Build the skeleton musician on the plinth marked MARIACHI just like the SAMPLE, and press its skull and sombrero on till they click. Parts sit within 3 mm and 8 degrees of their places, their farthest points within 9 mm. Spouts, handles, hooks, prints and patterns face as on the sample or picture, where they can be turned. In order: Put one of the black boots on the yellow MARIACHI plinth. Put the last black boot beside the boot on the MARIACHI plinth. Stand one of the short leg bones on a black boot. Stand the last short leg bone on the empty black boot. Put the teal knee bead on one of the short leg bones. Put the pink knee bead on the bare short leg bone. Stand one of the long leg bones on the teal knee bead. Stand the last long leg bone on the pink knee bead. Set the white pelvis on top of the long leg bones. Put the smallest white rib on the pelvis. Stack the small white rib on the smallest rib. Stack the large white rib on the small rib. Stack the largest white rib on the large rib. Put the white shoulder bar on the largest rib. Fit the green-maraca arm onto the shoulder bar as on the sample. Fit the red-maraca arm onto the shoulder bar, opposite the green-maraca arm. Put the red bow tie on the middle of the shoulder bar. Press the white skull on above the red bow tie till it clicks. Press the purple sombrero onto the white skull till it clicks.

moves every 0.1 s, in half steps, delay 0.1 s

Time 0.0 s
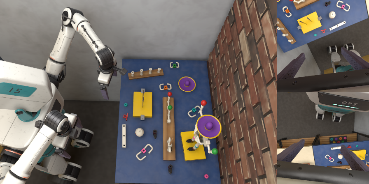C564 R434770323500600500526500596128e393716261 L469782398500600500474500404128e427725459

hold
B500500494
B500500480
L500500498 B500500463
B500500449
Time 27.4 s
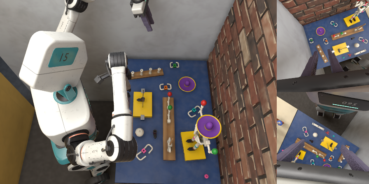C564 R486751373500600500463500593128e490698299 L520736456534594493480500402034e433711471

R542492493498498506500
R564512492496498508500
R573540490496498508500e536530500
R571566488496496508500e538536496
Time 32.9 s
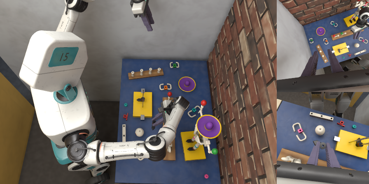C564 R527836370455589497494500600020e522750310 L520736456534594493480500402034e433711472

R492452527500536502500
R490452529500538500500
R488454529500538500500
R488456531500536500500e493468482
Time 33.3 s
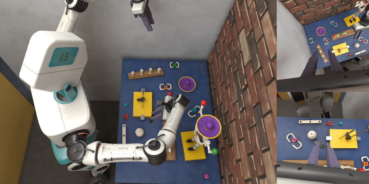C564 R525827375456589508519500598020e521746307 L520736456534594493480500402034e433711472

R488456533500536502500e491466487
R486458533500536502500
R484460535500536500500
R482462539500538500500
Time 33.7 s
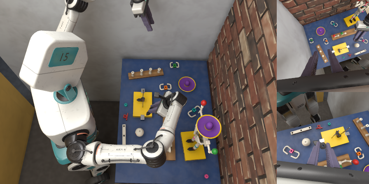C564 R522816383460589521548501588020e519738303 L520736456534594493480500402034e433711472

R480464541502538502500
R477470545502536502500
R475478548500536500500
R473492552500536500500e487466519
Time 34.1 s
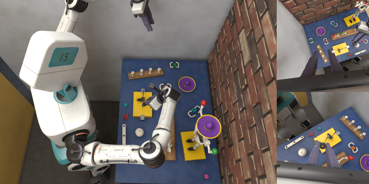C564 R517810393467589532571501571020e517731302 L520736456534594493480500402034e433711471

R475504552500536500500e489470525
R481516543500532500500e493482524
R488524533502526500500e495488520
R493524520502518502500e499496514
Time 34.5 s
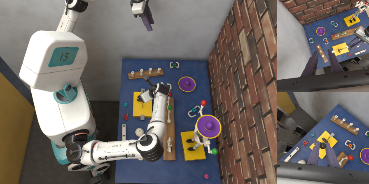C564 R512813403476589538585501552020e515727308 L520736456534594493480500402034e433711471

R496518508500510500500e500500508
R498510502e500500504
hold
hold
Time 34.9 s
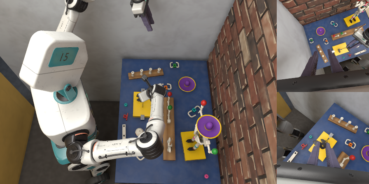C564 R512815404478589540588501548020e515727309 L520736456534594493480500402034e433711472

hold
R502502500500506500500
R502504500500510500500
R500504498502514500500
R500504498502516500500
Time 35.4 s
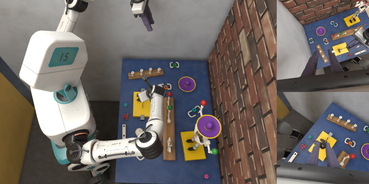C564 R512816404480589541591500542020e514725308 L520736456534594493480500402034e433711472

R500506498500518500500
R500510500500516500500
R500512500500510500500
R500512500500506500500
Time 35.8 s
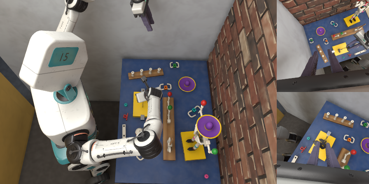C564 R512818404485589544595500532020e513723308 L520736456534594493480500402034e433711472

R500512498
R500512500
R500510500
R500508500
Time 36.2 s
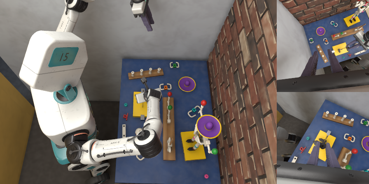C564 R512820404486589544595500530020e513723309 L520736456534594493480500402034e433711472

R500504500
R500502500
hold
hold
R500512500
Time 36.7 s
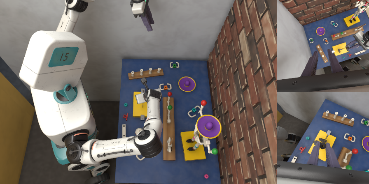C564 R512821404486589544595500531020e513723309 L520736456534594493480500402034e433711472

R500526500
R500540500
R500548500
R500550500
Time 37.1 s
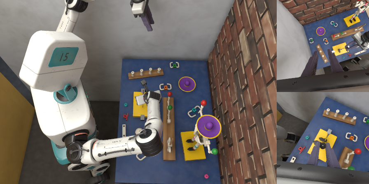C564 R512829404486589544595500531020e515727312 L520736456534594493480500402034e433711472

R500552500
R502552500
R500552500
R500552498
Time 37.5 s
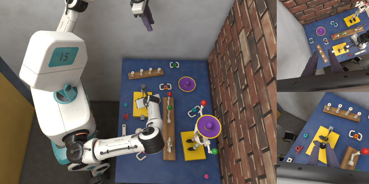C564 R512839404486589544595500531020e517732315 L520736456534594493480500402034e433711472

R500552500
R500552500e505526522
R500550500e503524524
R500544500
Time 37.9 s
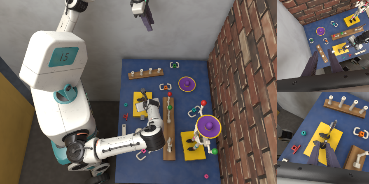C564 R512852404486589544595500531020e519740320 L520736456534594493480500402034e433711472

R502538500
R502526500
R500516500
hold
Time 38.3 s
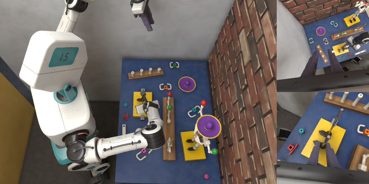C564 R512858404486589544595500531020e520744322 L520736456534594493480500402034e433711472

R500502498500500500514
hold
hold
R500502500
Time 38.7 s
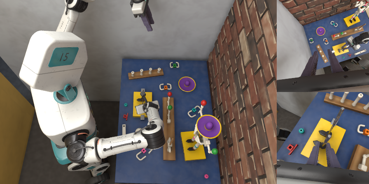C564 R512858403486589544595500531032e520744321 L520736456534594493480500402034e433711472

hold
hold
hold
R500488500 L492488498500502502500
R500474500 L484482497500502504500
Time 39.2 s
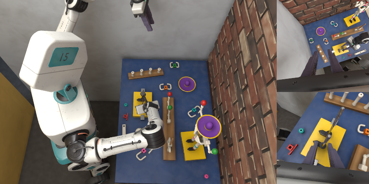C564 R512858404486589544595500531034e519743321 L520736456534594493480500402034e433710471

R500452500 L468494496502500508500
R500434500 L454518497503498516500
R500424500 L452552505503494524500
R500418500 L459584511506492530500e499516514
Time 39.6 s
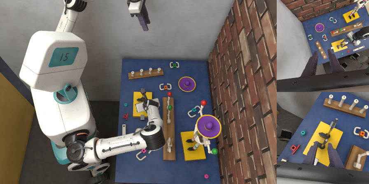C564 R512846403486589544595500530034e518735317 L512737456526597495480500402034e431711473

R500416502 L467602514506490532500e509520511
R500416500 L471604514504488534500e521526509
R500418500 L475604514504486534500e530530506
R498420494498500500500 L479606511504486534496e534532504
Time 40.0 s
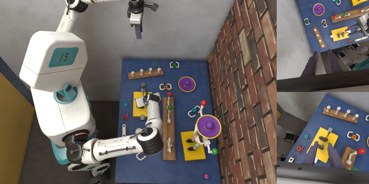C564 R512830403486589544595500530034e515727312 L505756459505600499487500401034e433715474

R488434471490500497500 L479606511502484532500e536536504
R477446447482498495500 L481604509500482530500e536540504
R467458426478498493500e468452466 L481602509500482528500e536542502
R461466412476498493500e467460458 L484602507500480526500e536546502
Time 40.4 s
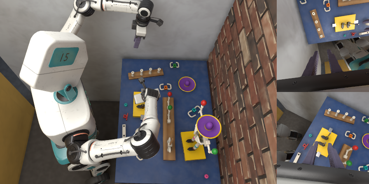C564 R510815397488592538595500531034e509716307 L501779461480598500500500400030e441722475

R456478406476500493500e473472454 L486604503497480524500e534552502
R454490407478500493500e475480453 L486604503497480522500e532554500
R452506411482500495500e487496451 L488604503497478518500e530556500
R453518415484500497500e501516450 L492604502497478516500e526560500
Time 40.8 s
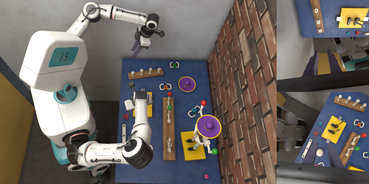C564 R499810375494598520595499531034e502710293 L497805462460592493517500401030e450737475

R460528432490500499500e509526457 L494604502497478514500e524562499
R469534452e514534467 L494604500497478510500e520562499
R480530473498502500500e517532479 L496604500498482504500e512558501
R491522489500502500500e513526491 L498602500500484500500e508554502
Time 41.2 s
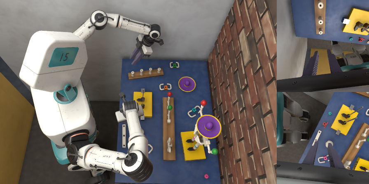C564 R492815363495599515595500531034e504714286 L495825462454587484531500405030e454747475

R498512496 L500590500502488496500
L502574500504494494500
L502550502504498494500
L502530502502498494500
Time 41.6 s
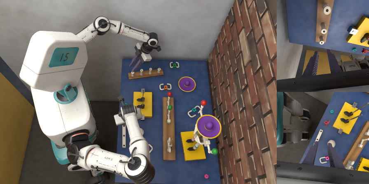C564 R491818361496599515595500530034e505718285 L495846462456588481540500408030e455759475

L502514500
hold
hold
L500498500
